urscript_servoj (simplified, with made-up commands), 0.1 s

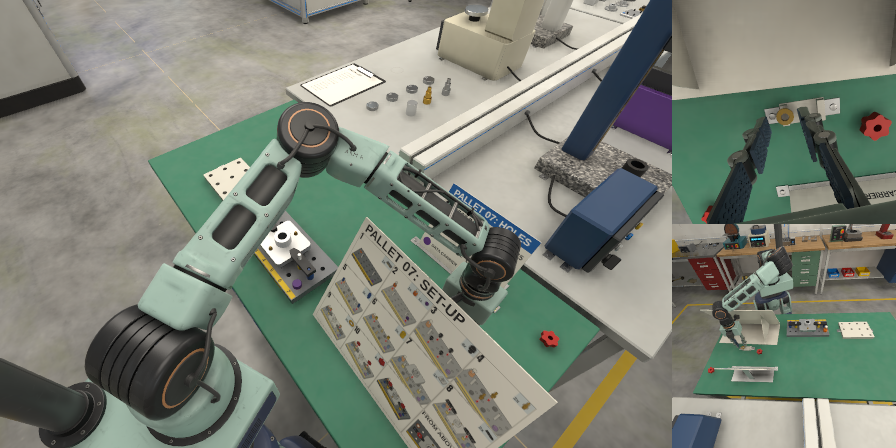R joints -2 72 -68 99 74 66 108, 409 -343 909, 0 0 -100, 31 95 0, 38. Torso joints 448. Base. Camera 11 -274 1655, 56 31 -77, 47 -88 -2
servoj([-0.0354, 1.2553, -1.1842, 1.7312, 1.2964, 1.1566, 1.8803])
rq_move(185)
set_torso([0.448])
set_base([0.000, 0.000, 0.0000])

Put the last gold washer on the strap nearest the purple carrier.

servoj([-0.0349, 1.2632, -1.1744, 1.7296, 1.3043, 1.1475, 1.8810])
